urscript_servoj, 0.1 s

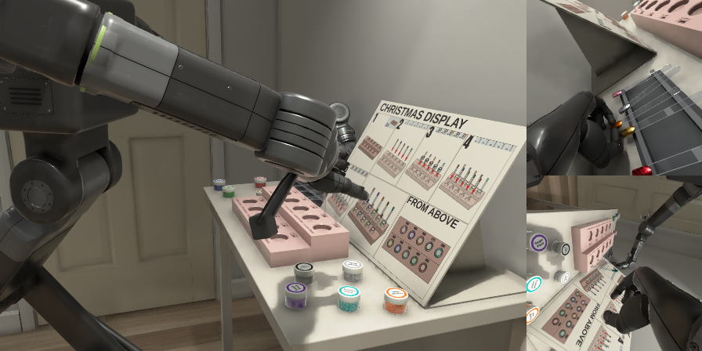R joints 97 59 -119 86 -6 46 8, 533 -217 178, 71 50 -50, -58 82 0, 12, tips 15 28 124, 15 66 126, 6 44 74, -10 41 65, -22 39 59. L joints 51 38 -41 49 93 -66 -72, 575 323 6, 4 -6 -100, -48 87 -7, 0, tips 18 -35 105, 19 -56 107, 6 -43 69, -10 -40 61, -21 -40 55. Torso joints 303. Base. Camera 488 -840 367, -13 96 -26, 99 13 0
servoj([1.6963, 1.0359, -2.0724, 1.5091, -0.1013, 0.8074, 0.1366]) # right
rq_move(224) # right
set_thumb([0.015, 0.028, 0.124]) # right
set_index([0.015, 0.066, 0.126]) # right
set_middle([0.006, 0.044, 0.074]) # right
set_ring([-0.010, 0.041, 0.065]) # right
set_little([-0.022, 0.039, 0.059]) # right
servoj([0.8842, 0.6648, -0.7195, 0.8628, 1.6180, -1.1602, -1.2621]) # left
rq_move(255) # left
set_thumb([0.018, -0.035, 0.105]) # left
set_index([0.019, -0.056, 0.107]) # left
set_middle([0.006, -0.043, 0.069]) # left
set_ring([-0.010, -0.040, 0.061]) # left
set_little([-0.021, -0.040, 0.055]) # left
set_torso([0.303])
set_base([0.000, 0.000, 0.0000])

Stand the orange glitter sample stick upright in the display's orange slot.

set_index([0.015, 0.066, 0.125]) # right
set_middle([0.006, 0.044, 0.075]) # right
set_ring([-0.010, 0.041, 0.066]) # right
set_little([-0.021, 0.039, 0.059]) # right
servoj([0.8847, 0.6684, -0.7192, 0.8713, 1.6170, -1.1624, -1.2550]) # left
rq_move(254) # left
set_thumb([0.018, -0.040, 0.103]) # left
set_index([0.020, -0.050, 0.105]) # left
set_middle([0.006, -0.043, 0.066]) # left
set_ring([-0.010, -0.040, 0.059]) # left
set_little([-0.021, -0.040, 0.053]) # left
